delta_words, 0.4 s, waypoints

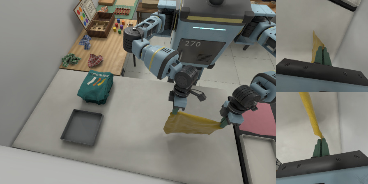R 159 614 258, -6 96 -28, -19 -29 -94, 2. L 412 694 214, -7 96 -27, -17 -28 -94, 3. Base. Camera 1741, -3 86 52, 100 3 0

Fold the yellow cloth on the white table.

R right 0 open 1 L open 2 B500500500
